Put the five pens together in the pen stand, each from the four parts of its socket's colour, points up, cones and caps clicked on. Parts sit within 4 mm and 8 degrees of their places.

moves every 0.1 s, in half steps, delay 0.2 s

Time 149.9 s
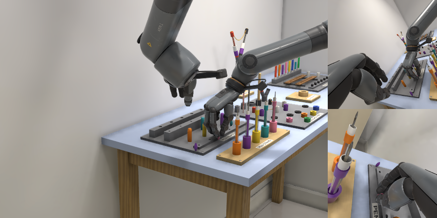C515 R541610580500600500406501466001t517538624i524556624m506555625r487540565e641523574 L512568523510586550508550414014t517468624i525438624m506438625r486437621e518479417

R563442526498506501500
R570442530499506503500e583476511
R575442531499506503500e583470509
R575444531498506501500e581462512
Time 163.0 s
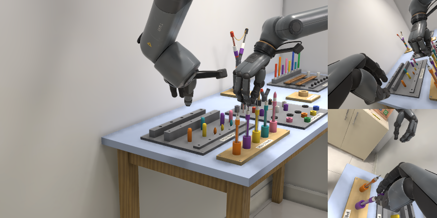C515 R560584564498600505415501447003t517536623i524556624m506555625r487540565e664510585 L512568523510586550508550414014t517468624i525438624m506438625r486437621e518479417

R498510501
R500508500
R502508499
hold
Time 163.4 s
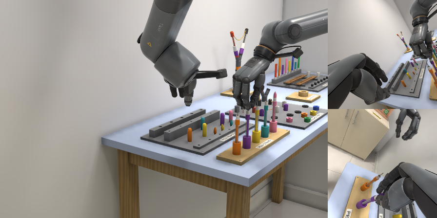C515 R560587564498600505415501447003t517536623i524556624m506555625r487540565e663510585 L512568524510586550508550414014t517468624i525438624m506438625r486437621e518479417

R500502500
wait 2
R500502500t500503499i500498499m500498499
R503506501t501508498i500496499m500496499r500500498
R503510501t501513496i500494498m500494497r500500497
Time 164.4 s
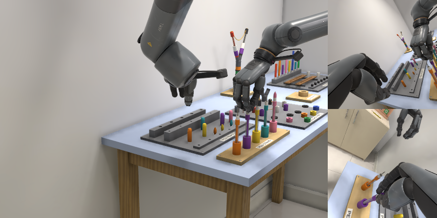C515 R560588564498600505415501447000t517539623i524554624m506554624r487540562e663511584 L512568523510586550508550414014t517468624i525438624m506438625r486437621e518479417

Rr500501497
hold
hold
R503510501t501510497m500495498r500501499
R502502499i500497499
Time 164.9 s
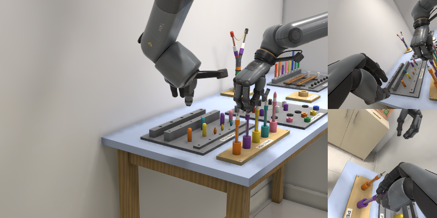C515 R560589564497600505415500447000t517539623i524553623m506554624r487541558e663511584 L513568523510586550508550414014t517468624i525438624m506438625r486437621e518479417

R500494500t501509497r500501499
R500486500
Rt500507498i500498500m500496499
R499494498t500505499m500497499
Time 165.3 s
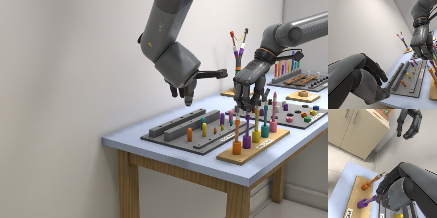C515 R560588564498600505415501447000t517539623i524554624m506554624r486542557e664510585 L512568524510586550508550414014t517468624i525438624m506438625r486437621e518479417

hold
Rt500505498
hold
Rt500504498i500498499
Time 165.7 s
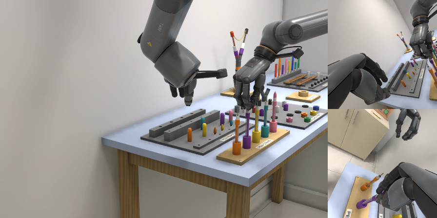C515 R560586564498600505415501447000t517538623i524554624m506555625r486543556e664510585 L512568523510586550508550414014t517468624i525438624m506438625r486437621e518479417

R501508502t500501500i500499500m500499500
R501514502t500500501i500501500m500501500
R500512500t500499500i500502500m500502500
R500506500t500499500i500503500m500502500
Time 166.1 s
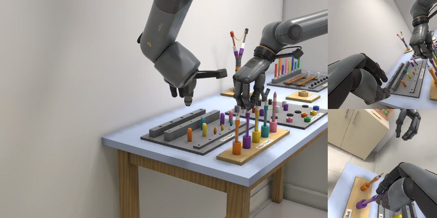C515 R560587564498600505415501447001t517537623i524555625m506555625r486543556e663511585 L512568524510586550508550414014t517468624i525438624m506438625r486437621e518479417

Rt500498500i500503500m500503500
R500500500t500494500i501507500m500507500r500499502
R500498500t500493500i501507500m500509500r500499505
Rt500495500m500506500r500499505
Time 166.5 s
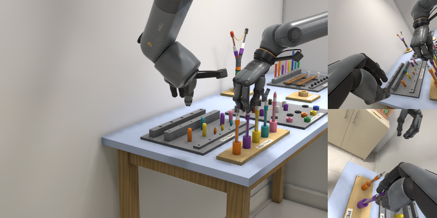C515 R560589564498600505415501447006t517535624i524558624m506558625r486542556e663511585 L512568523510586550508550414014t517468624i525438624m506438625r486437621e518479417

Rm500502500r500499506
Rr500499505
R500496500r500499504
R500478500r500500503
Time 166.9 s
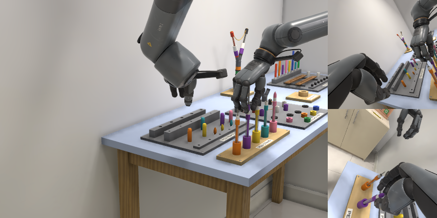C515 R560588564498600505415501447018t517530624i525564624m506564625r487541563e663511585 L512568523510586550508550414014t517468624i525438624m506438625r486437621e518479417

R501460502
R499452509500508500500r500500501
R493452519498518501500
R488466535497526499500
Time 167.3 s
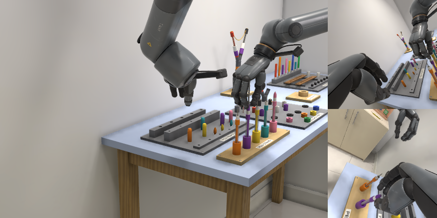C515 R560582564498600505415501448018t517529624i525564624m506564625r487540567e665509586 L512568524510586550508550414014t517468624i525438624m506438625r486437621e518479417

R482482550497532499500
R480500557498534501500
R479510559498534501500
R481516559500534500500
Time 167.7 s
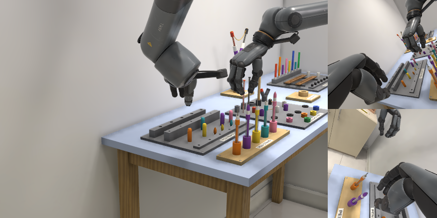C515 R557576573499600503406500467018t517529624i525564624m506564625r487540567e666510584 L512568523510586550508550414014t517468624i525438624m506438625r486437621e518479417

R481518559500534500500
R481522559498536501500
R481526559498536501500
R480534557500534500500
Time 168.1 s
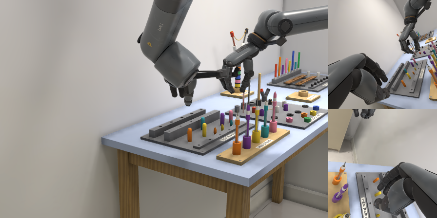C515 R552580586500600502400500492018t517529624i525564624m506564625r487540567e663515579 L512568524510586550508550414014t517468624i525438624m506438625r486437621e518479417

R480542555500534500500
R482554550500534500500
R487562544500532500500
R491564530500528500500
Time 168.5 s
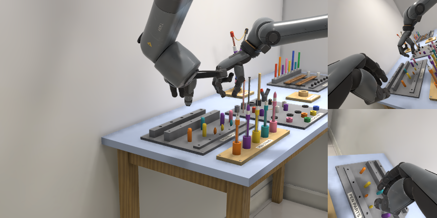C515 R548588598501600501402501519018t517529624i525564624m506564625r487540567e655522573 L512568524510586550508550414014t517468624i525438624m506438625r486437621e518479417

R493560517501524502500
R496548508501518502500
R499534503500510500500
R500516500502504499500
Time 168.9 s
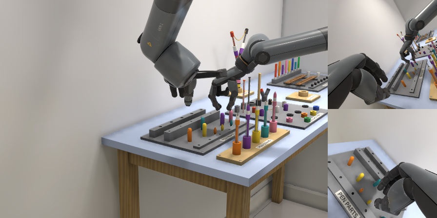C515 R547602604501600500408501538018t517529624i525564624m506564625r487540567e648526566 L512568524510586550508550414014t517468624i525438624m506438625r486437621e518479417

hold
hold
hold
R500514500500502500500
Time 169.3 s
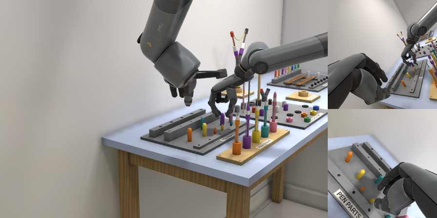C515 R546605604501600500409501541018t517529624i525564624m506564625r487540567e647527565 L512568523510586550508550414014t517468624i525438624m506438625r486437621e518479417

R500526500
R500530500
R502530499t500503500i500498500m500497500
R502528499t500505500i500496500m500495500
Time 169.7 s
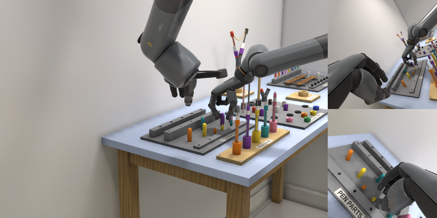C515 R546608604501600500409501542018t517529624i525564624m506564625r487540567e645528563 L512568523510586550508550414014t517468624i525438624m506438625r486437621e518479417

R500526500t500505500m500495500
R500516500t500505500i500496500m500495500
Rt500505500i500496500m500495500
R500500500t500505500i500496500m500495500
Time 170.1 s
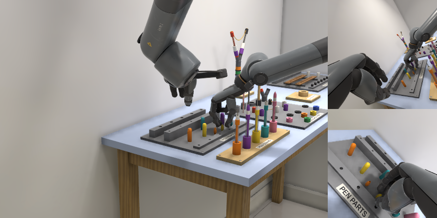C515 R547614604501600500409501542009t517534624i525561624m506559625r487540567e642528563 L512568524510586550508550414014t517468624i525438624m506438625r486437621e518479417

Rt500505500i500495500m500495500
Rt500500499i500495500m500495500
Rt500499500i500495500
Rt500504499i500499500m500498499r500500499
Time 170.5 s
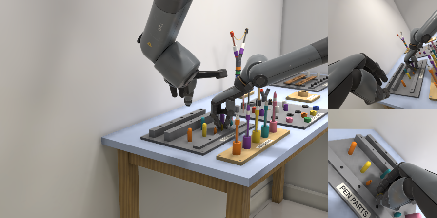C515 R547614604501600500409501542001t517538624i524556625m506554625r487540567e642528563 L512568523510586550508550414014t517468624i525438624m506438625r486437621e518479417

Ri500501499r500500498
hold
hold
R500480500500496500500
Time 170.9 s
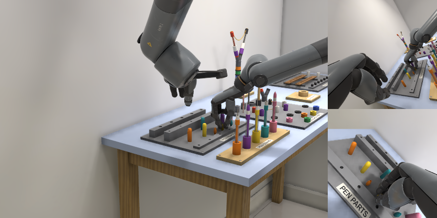C515 R547614604501600500409501542000t517538624i524555625m506554625r487540565e642528563 L512568523510586550508550414014t517468624i525438624m506438625r486437621e518479417

R502456499501490502500
R505434494501480502500
R510422486500470500500
R518422477498464501500
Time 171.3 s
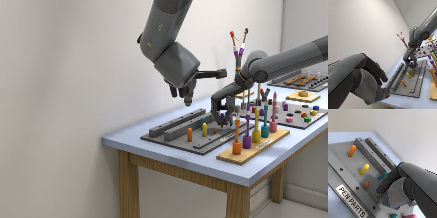C515 R547608604500600501407500537000t517539624i524556624m506554625r487540565e648526567 L512568523510586550508550414014t517468624i525438624m506438625r486437621e518479417

R524428469498464501500
R528438464500464500500
R532446461500462500500
R535456457498462501500
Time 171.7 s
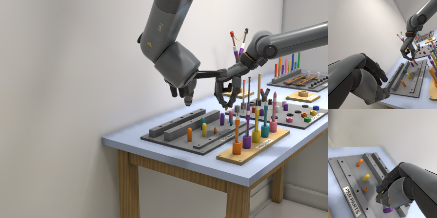C515 R551592599499600501401499512000t517539624i524556624m506554625r487540565e660517578 L512568524510586550508550414014t517468624i525438624m506438625r486437621e518479417

R535462457498462501500
R535466457500464500500
R536470455500464500500
R536472455498464501500
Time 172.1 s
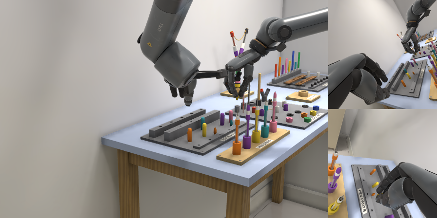C515 R558582590498600501401499484000t517539624i524556624m506554625r487540565e667506587 L512568524510586550508550414014t517468624i525438624m506438625r486437621e518479417

R535476457497464499500
R530484463500468500500e509466520
R524492469500474500500
R517504480500482500500
